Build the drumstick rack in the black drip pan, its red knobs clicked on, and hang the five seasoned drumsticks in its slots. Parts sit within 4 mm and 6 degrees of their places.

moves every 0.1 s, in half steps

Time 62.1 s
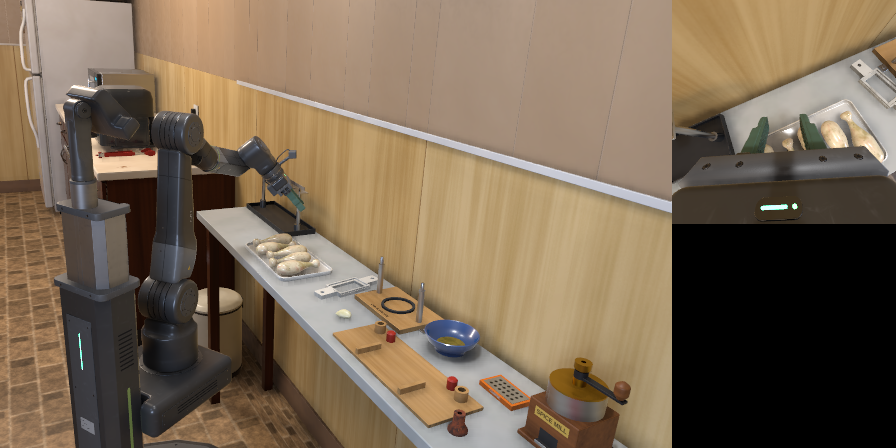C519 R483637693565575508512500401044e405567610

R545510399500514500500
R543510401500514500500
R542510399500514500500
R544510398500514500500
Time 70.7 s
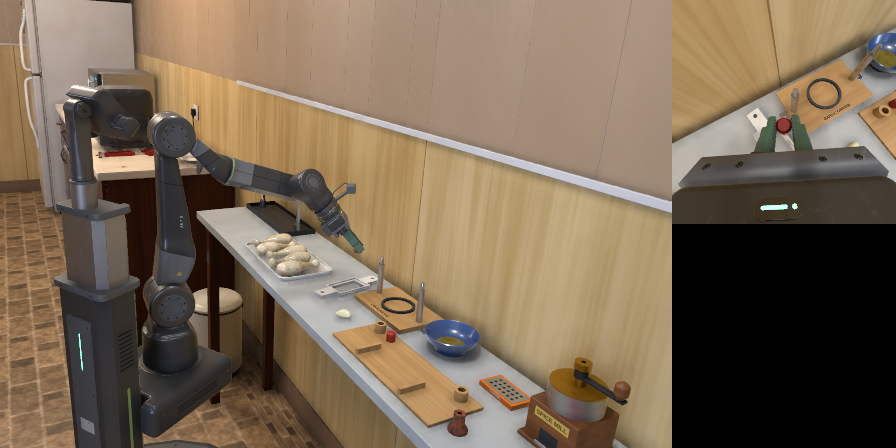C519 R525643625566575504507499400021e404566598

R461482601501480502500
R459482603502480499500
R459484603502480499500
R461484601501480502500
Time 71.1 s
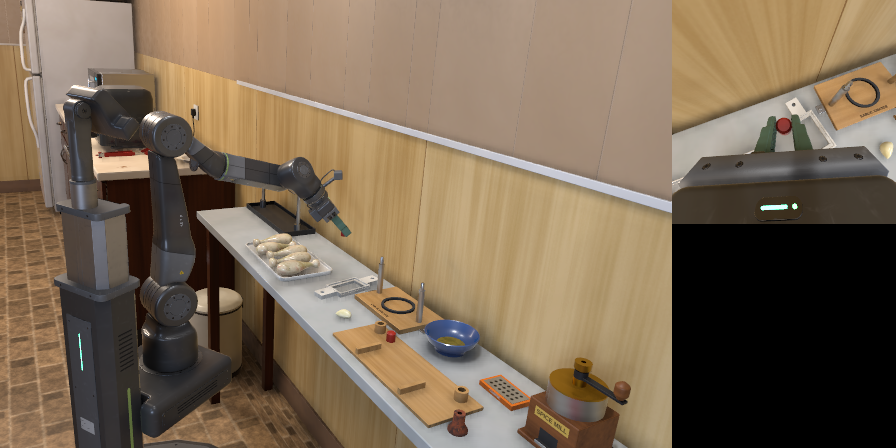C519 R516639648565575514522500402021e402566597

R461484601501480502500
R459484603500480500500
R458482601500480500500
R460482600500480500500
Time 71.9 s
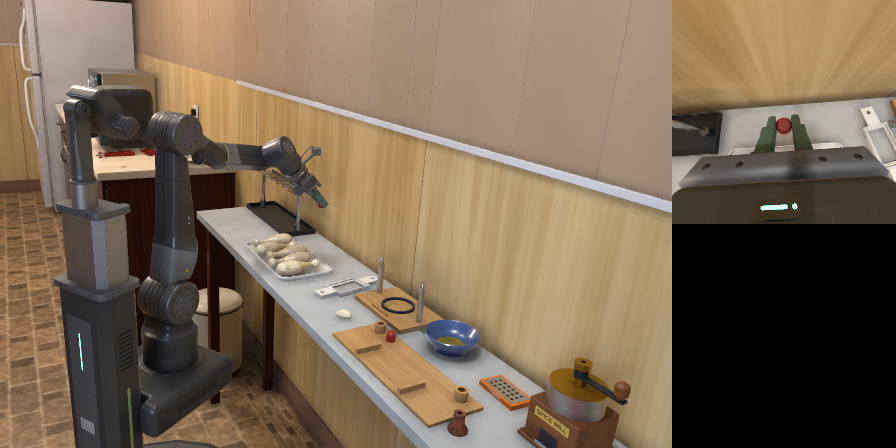C519 R498632692558575532549500413021e406567606

R460484600500480500500
R458484598501480502500
R458482598500480500500
R457484599500480500500
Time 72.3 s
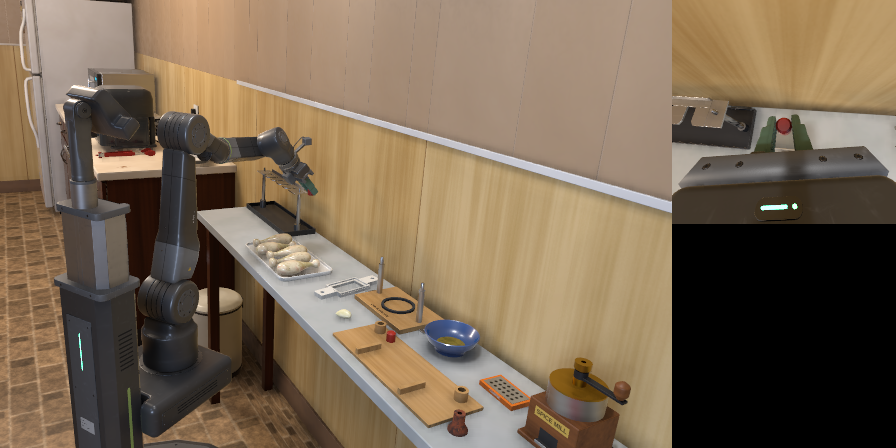C519 R489628715552576540561499421021e409568616

R457486599503480500500
R459492595502482499500
R461498589500482500500
R470500570500486500500
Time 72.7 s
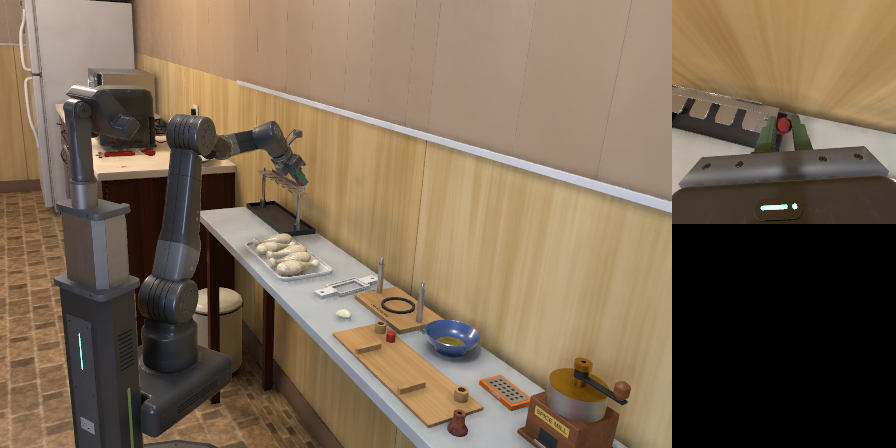C519 R480627734547575546571499429021e411571628

R479500546503490500500
R488500521503494500500
R496498505
hold
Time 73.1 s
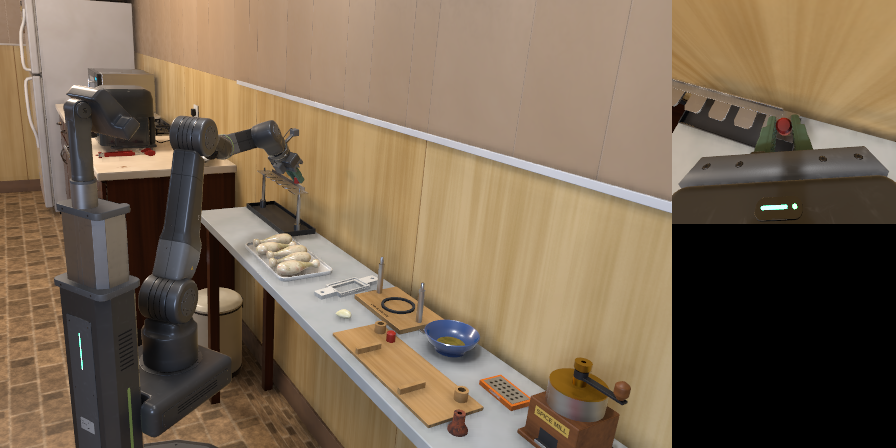C519 R477627743543575550575500434021e411573632

hold
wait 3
R500498493
R501498492
hold
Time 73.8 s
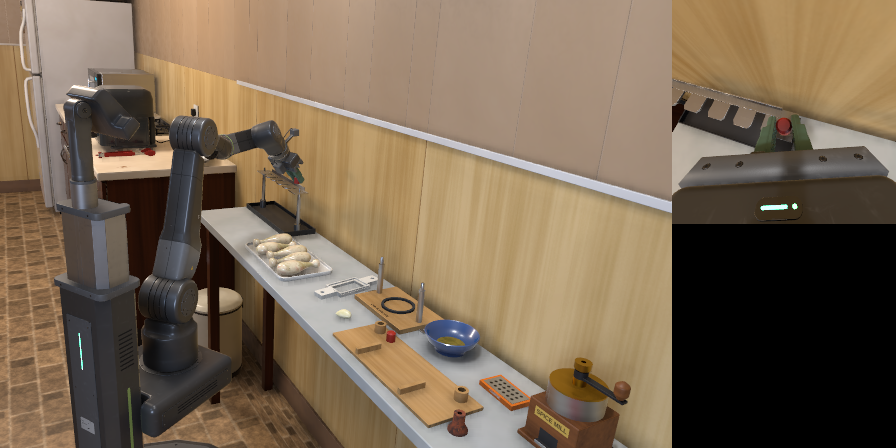C519 R477627743544575550575500434021e411573632

hold
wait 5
R506506505
R513514510
R510520507
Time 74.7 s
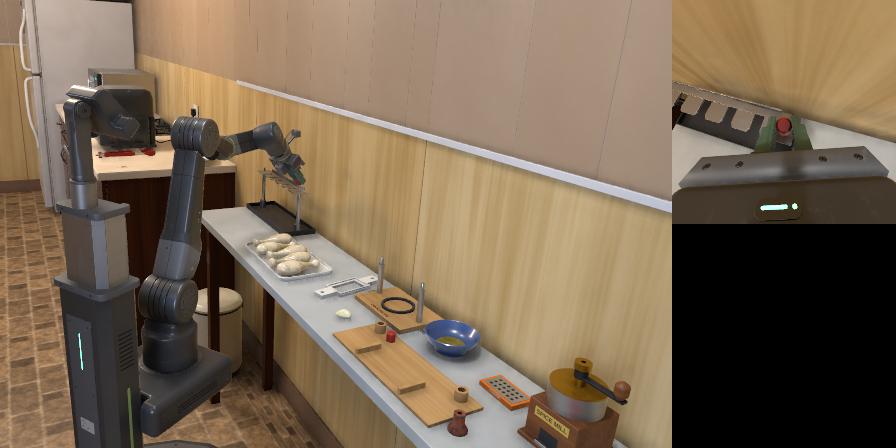C519 R478629744544575550575500434021e412573633

R503522500
R500524497
R499520498
R498512497
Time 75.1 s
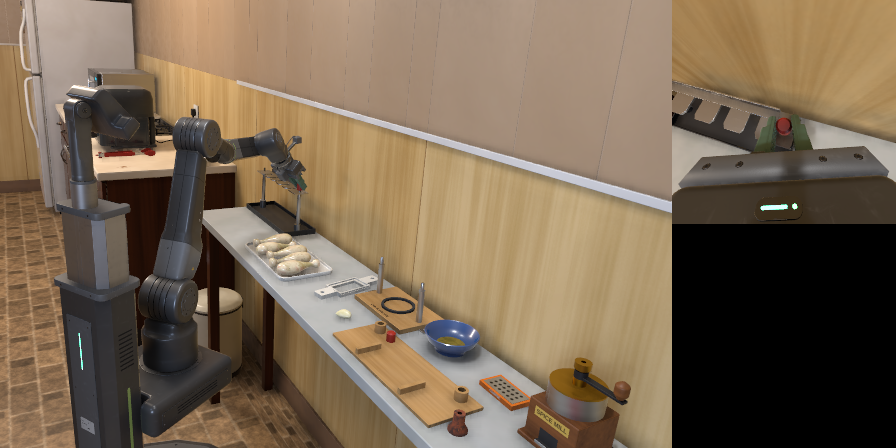C519 R479634744544575550575500434021e412574635

R498502497
hold
hold
R499510498
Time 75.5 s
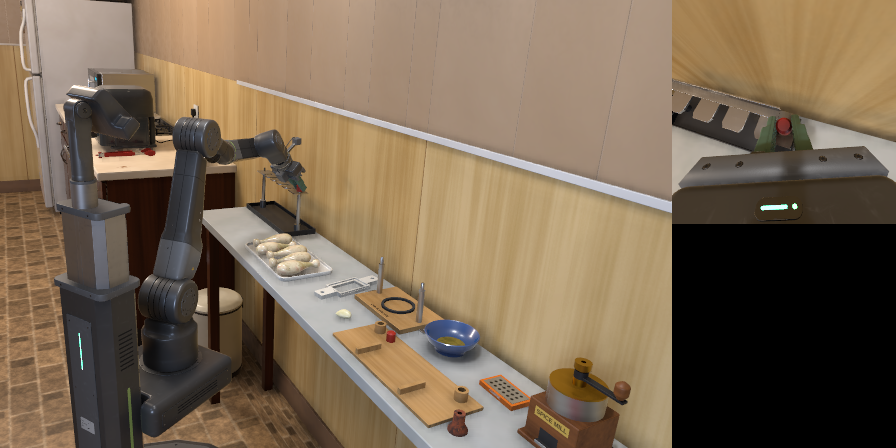C519 R479635744544575550575500434021e412574635

R497520500
R496526498
R497534500
R500536500
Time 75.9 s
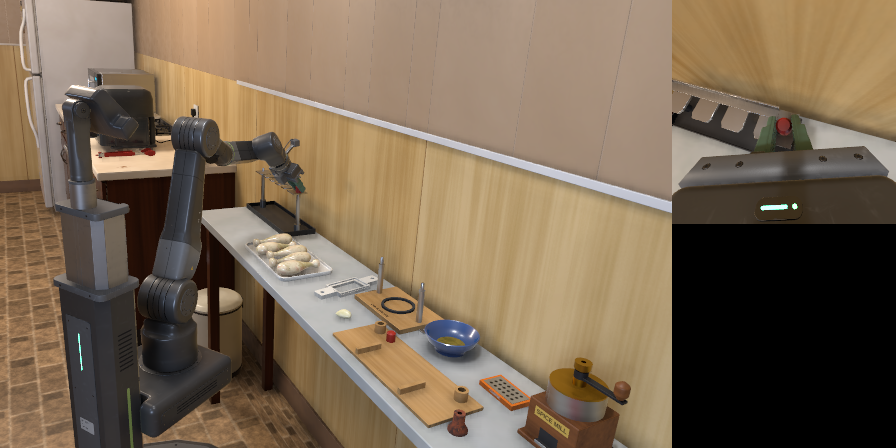C519 R478636744545573551575500434021e412574634

R501534502
R501524502
R500510500
R500498500
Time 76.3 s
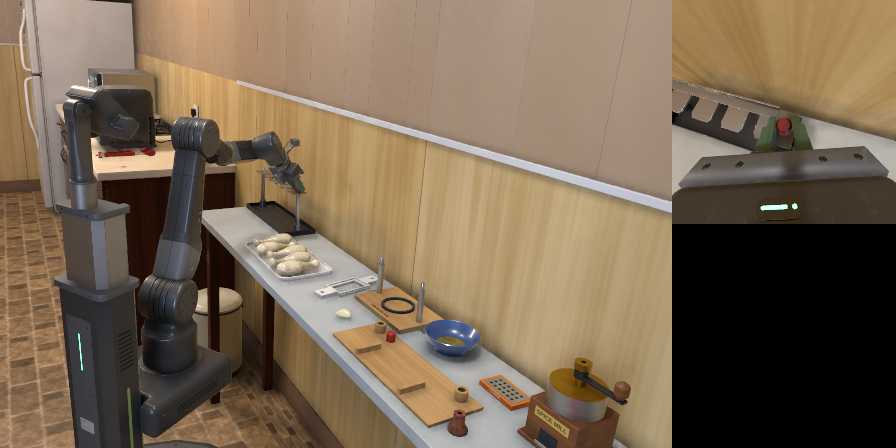C519 R478636744544574550575500434021e412574634

R499488498
R498486497
hold
R499496496
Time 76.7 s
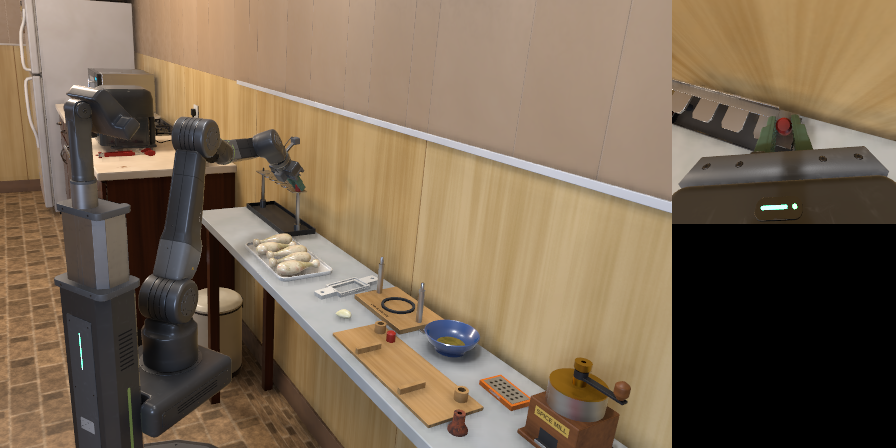C519 R478634744544575550575500434021e412574634

hold
hold
hold
R498504497
R498510497498500501515
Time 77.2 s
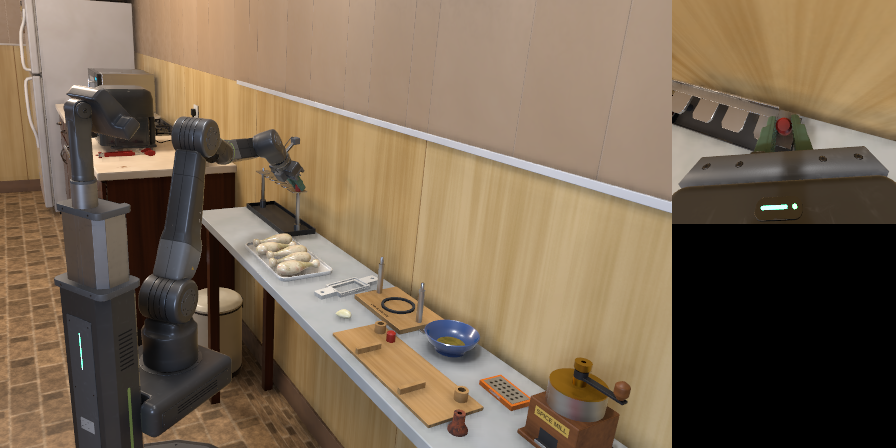C519 R478634744544575550575500434021e412573634

R498508497
hold
R500500497
hold
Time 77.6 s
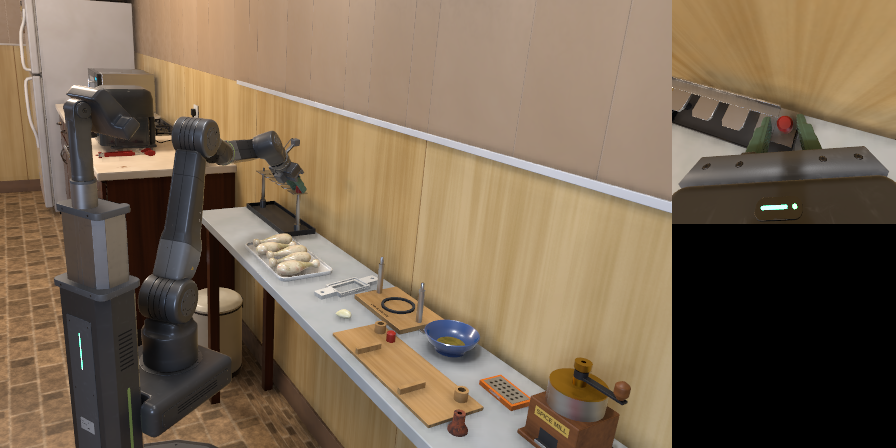C519 R478636744544575550575500434036e412574634

hold
hold
R485484484
R474470465500500500508
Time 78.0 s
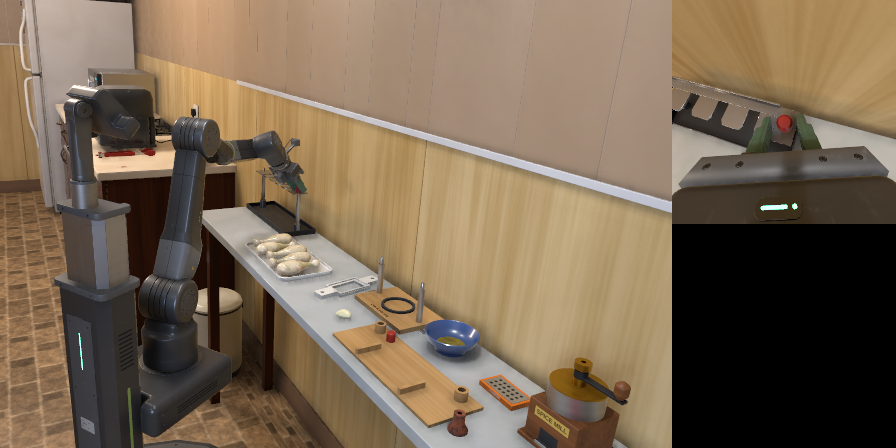C519 R477635743543575549575500434036e411573633

R475466439
R488474420500502500500
R510490406500506500500
R526508398500506500500
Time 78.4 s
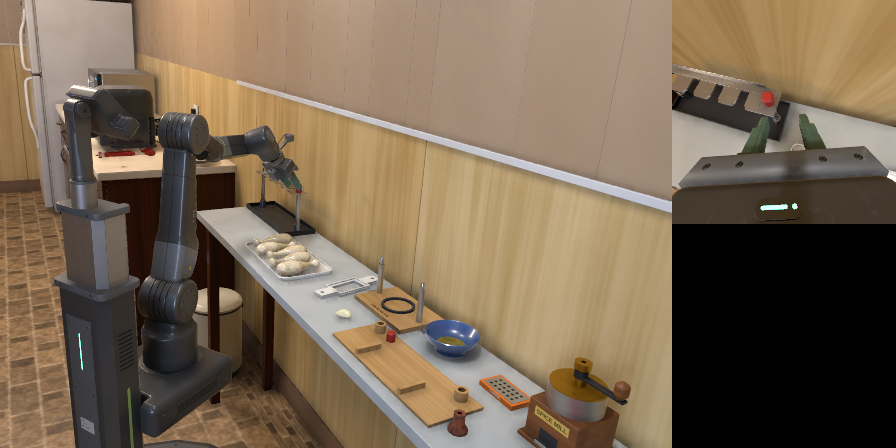C519 R474630726545575549574500433044e407568618

R532516396500506500500
R532514396500506500500
R532514396498506501500
R532516396498506501500
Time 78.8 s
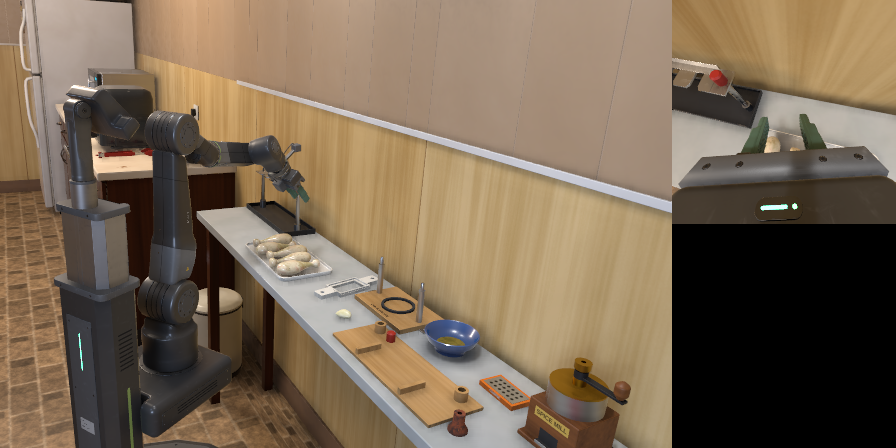C519 R482633703546575547571500430044e404566603

R534516398500506500500
R534514398499506498500
R532514399499506498500
R532516399498506501500
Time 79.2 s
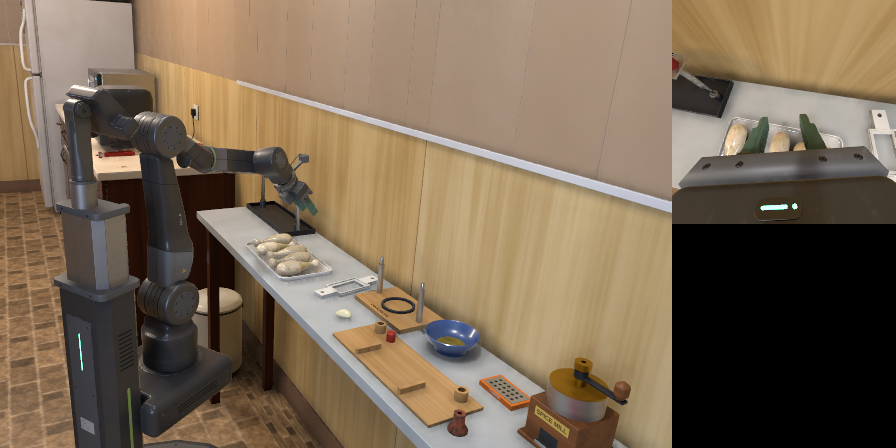C519 R489637680548575545568500427044e398566592

R534516398498506501500
R534514398500506500500
R534514398500506500500
R534516398497506500500
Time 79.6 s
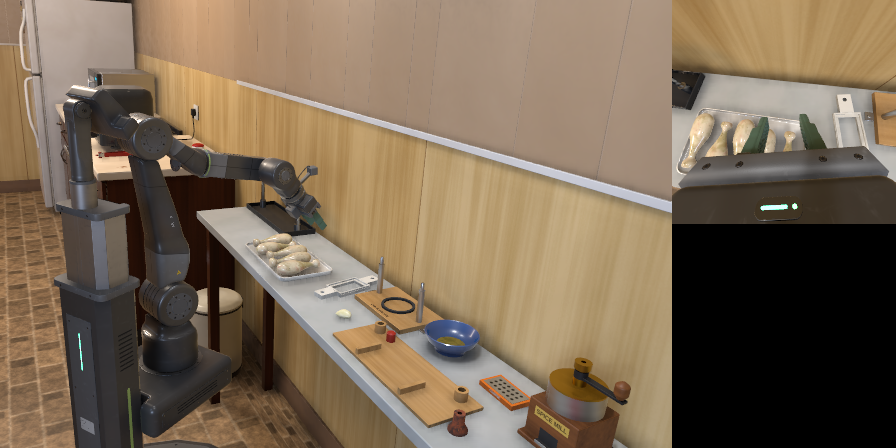C519 R497640658550575544565501424044e391567588

R534516398497506500500
R534516398498508501500
R534516398498508501500
R534516398497506500500
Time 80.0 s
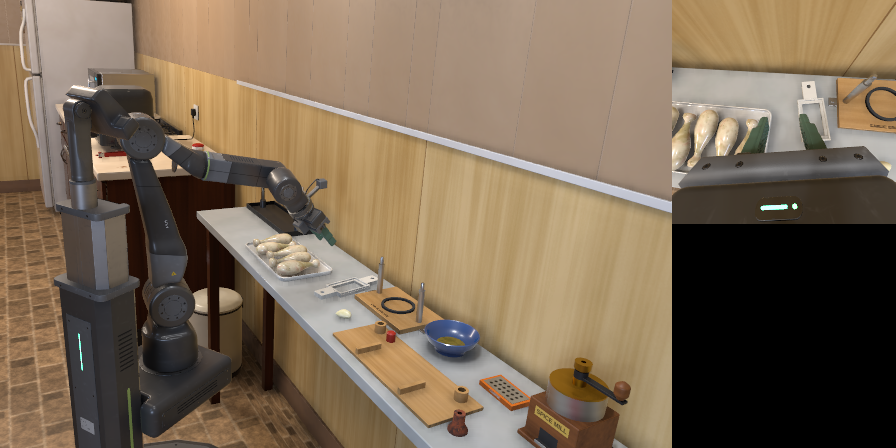C519 R504644635552575541561500421044e389567591

R534514398499506498500
R534516398500506500500
R534516398498506501500
R534516398498506501500
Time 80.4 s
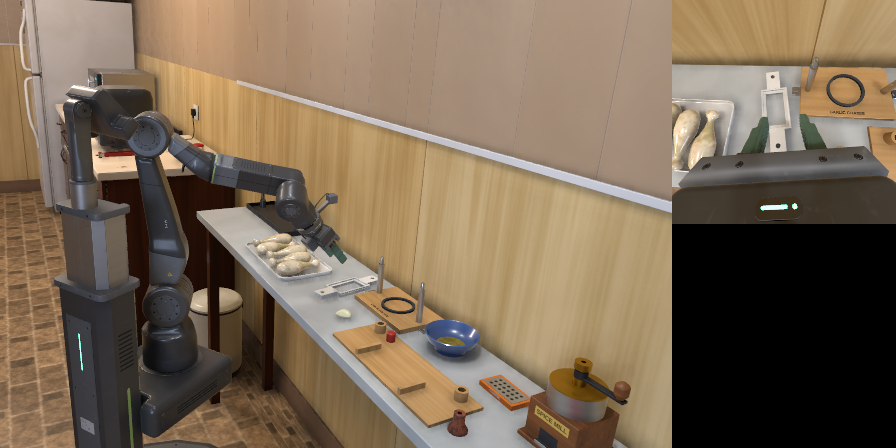C519 R511647612553575539558500419044e394566596

R534516398498506501500
R534516398498506501500
R532516399499506498500
R532516399499506498500
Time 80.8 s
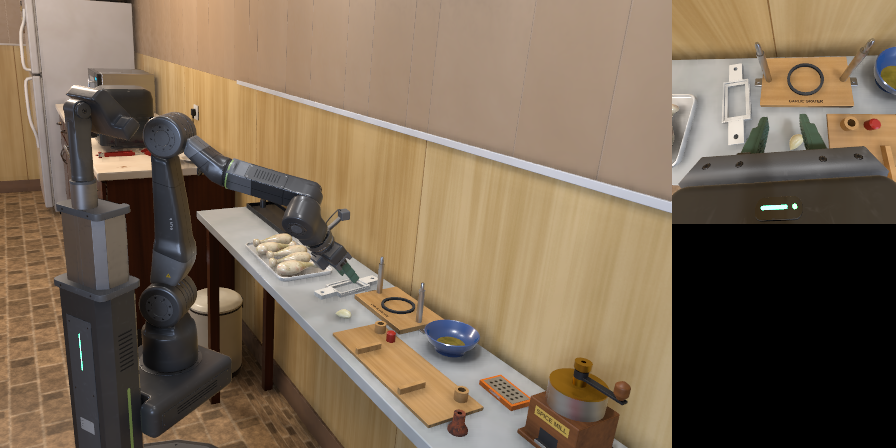C519 R519651589555575536555500416044e407566595

R534514398498506501500
R535514399498506501500
R533516401500506500500
R532516402500506500500
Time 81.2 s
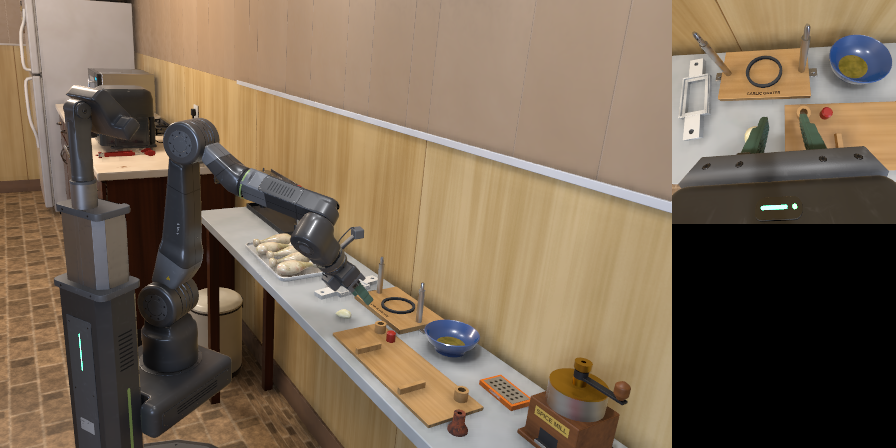C519 R527654566556576534551501414044e421568588

R534520408499506498500
R534524422499506498500
R532530456
R528530491
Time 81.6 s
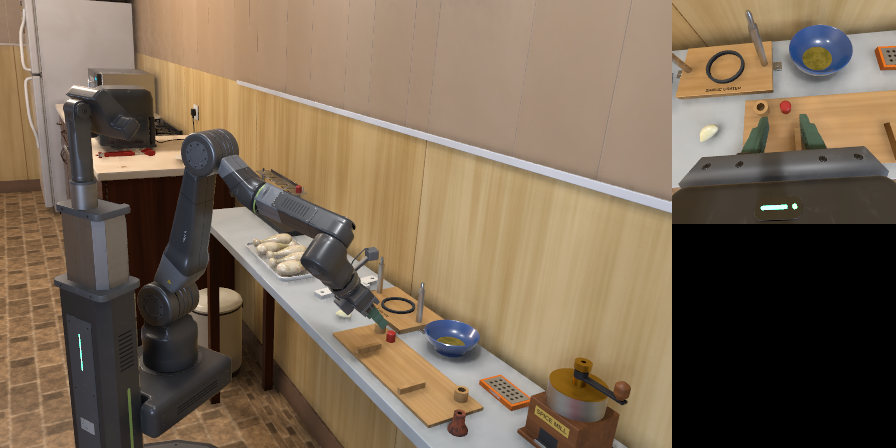C519 R534660549557575532549500413044e433572579

R516518505
hold
hold
hold
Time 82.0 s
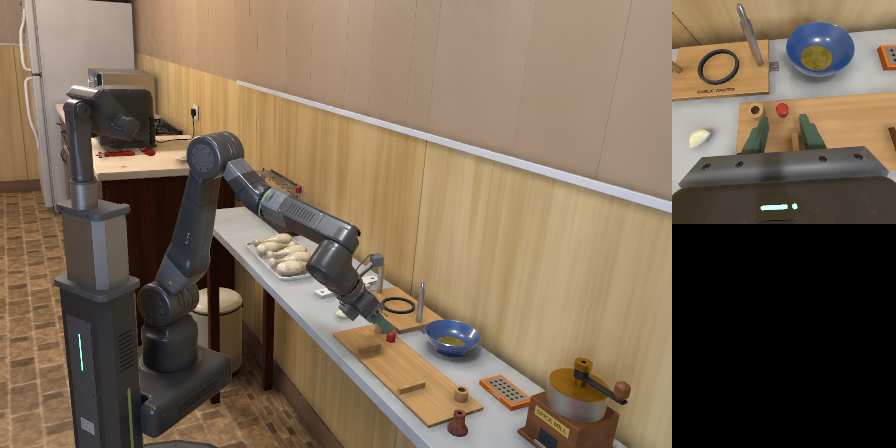C519 R537663550557575532548500412044e435573579

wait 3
R496500505
R498500507
hold
hold
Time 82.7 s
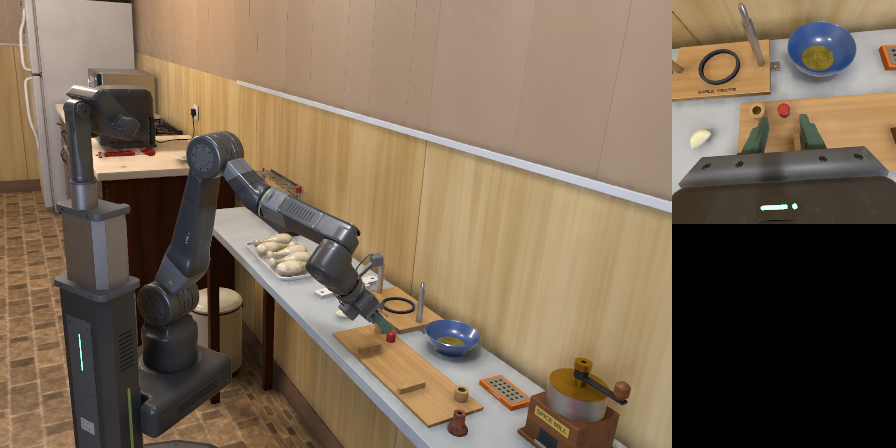C519 R536663550557575532548500412044e435573579

R500498503500510500496
R501500504500518500500
R502500509500526500500
R504502509500532500500
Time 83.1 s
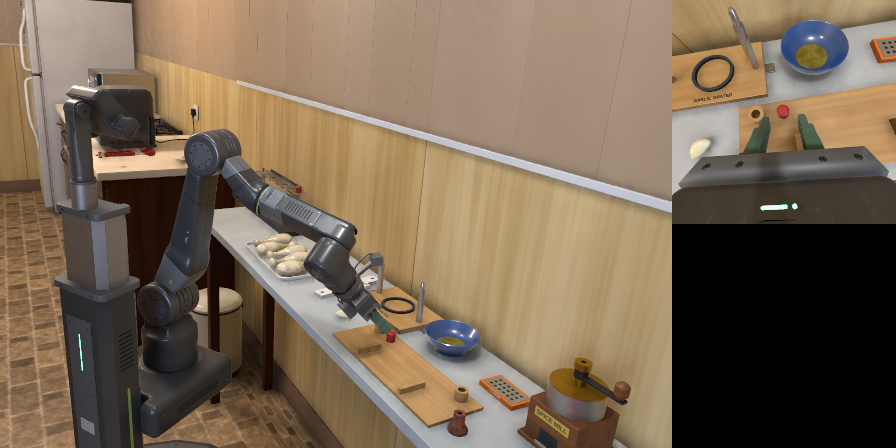C519 R537663551561575524537500407040e433572582

R503502510500534500500
R502502509498536501500
R502502509498536501500
R502502509500536500500
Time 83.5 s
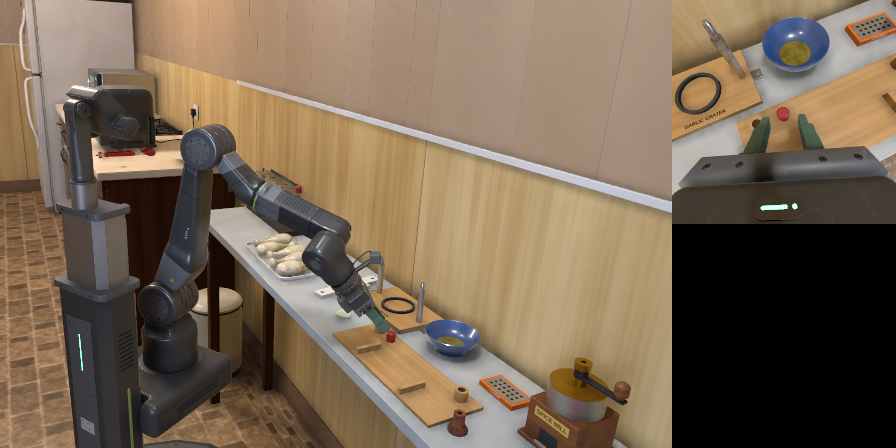C519 R538664553565576507511500401040e429570587

R502502509500538500500
R502502509500538500500
R502502509500536500500
R503504508499536498500
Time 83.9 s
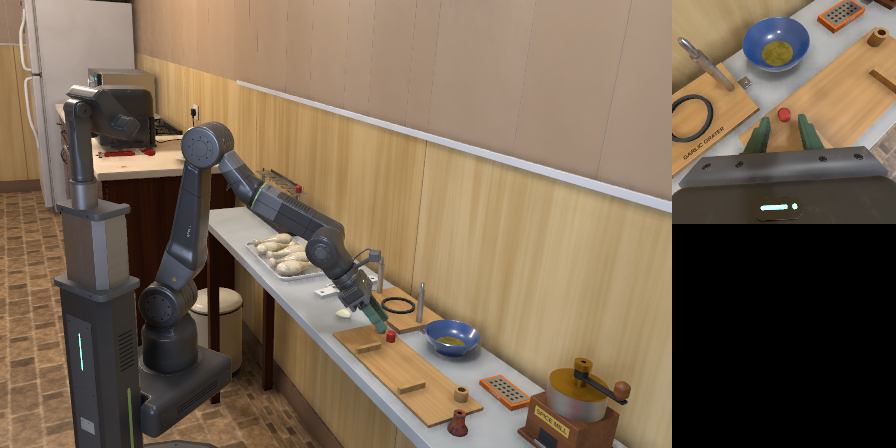C519 R538664554564576489483500402040e429570591

R510514503499530498500
R519526498502520499500
R525532494502510499500
R524530492
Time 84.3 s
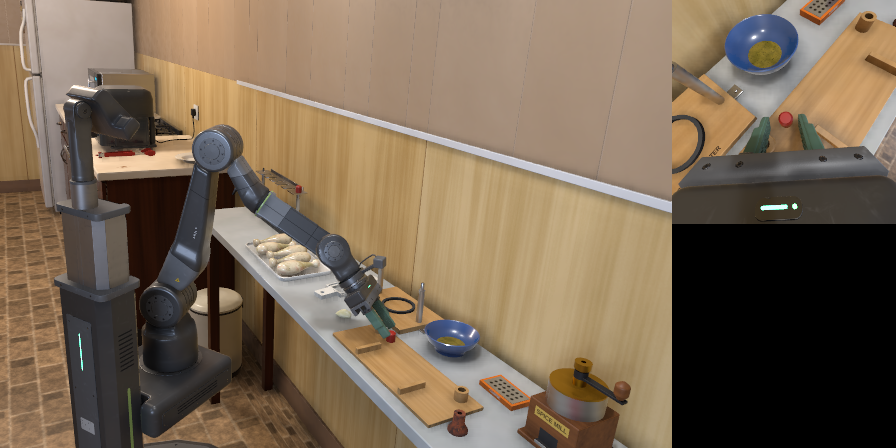C519 R542670554562576479467500406040e435572591

R514516495
R503504498
hold
R498500501500500500460
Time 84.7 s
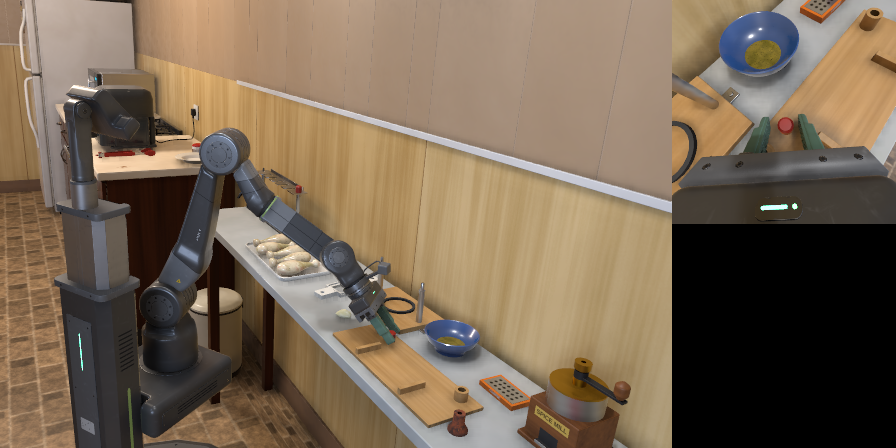C519 R544672553562576479467500406040e438573591

R498498501
hold
hold
hold
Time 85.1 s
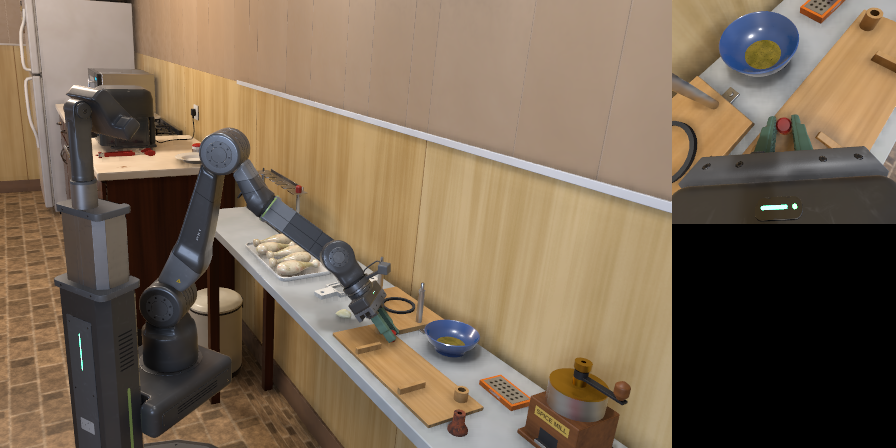C519 R544672553562576479467500406020e438573591

hold
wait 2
R498480501
R498460501
R498444501
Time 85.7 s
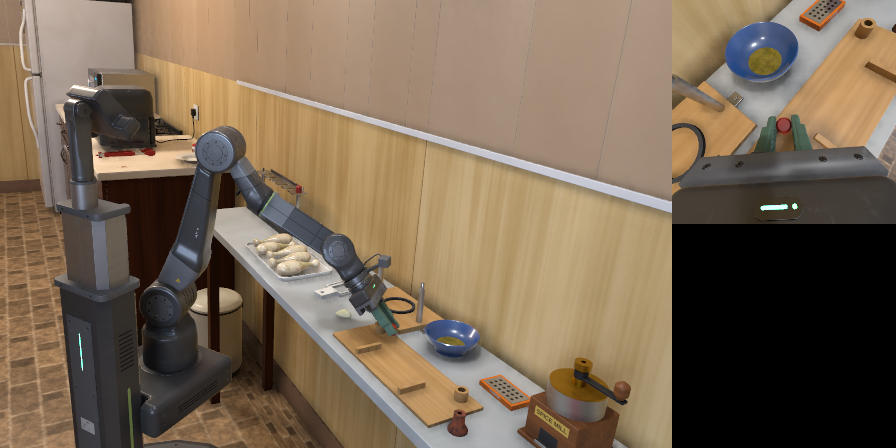C519 R544666554562576479467500406020e436572591

R498438501
R498444501
R498460501
R498480501
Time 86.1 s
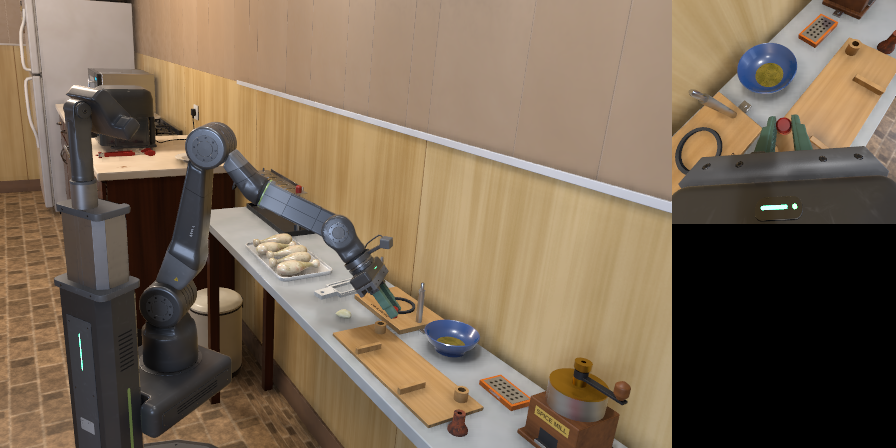C519 R544656554562576479467500406020e430570592

hold
hold
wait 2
B501503500
B505509500
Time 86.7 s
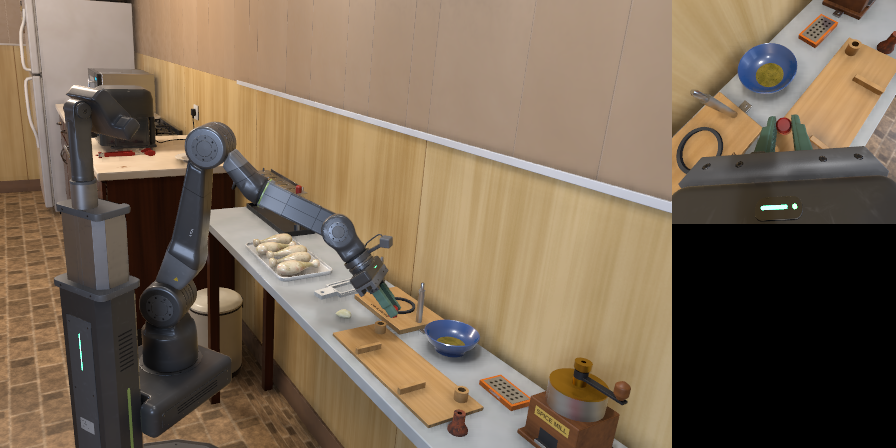C519 R544656554562576479467500406020e430570593

B509519500
R498496504 B514529500
B518538500
B521545501
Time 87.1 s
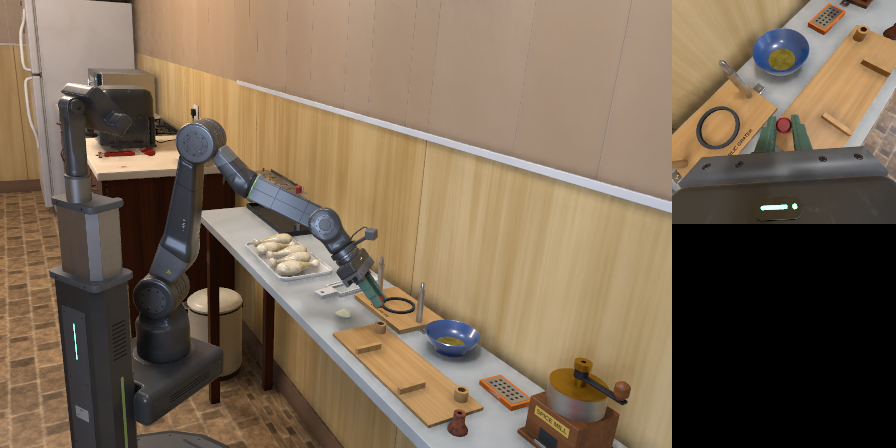C519 R535656567562576479467500406020e422570604

B523551501
B526555500
B527557500
B528558501
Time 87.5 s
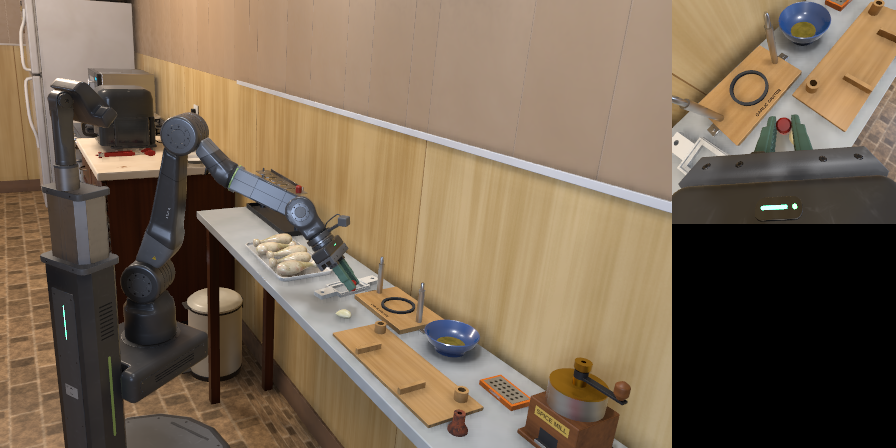C519 R519656590562576479467500406020e407570625

B527558501
B526556500
B524552500
B522546500
